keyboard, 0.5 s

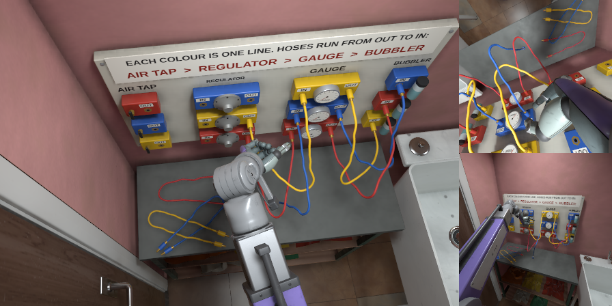R 123 878 390, 75 21 63, -39 91 16, 10, tips 15 27 122, 15 68 123, 6 36 87, -9 32 79, -18 32 70. Base. Camera 1277, 0 92 40, 100 0 0

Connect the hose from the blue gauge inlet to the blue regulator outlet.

> a38 f16 s22 i11 e16 j7
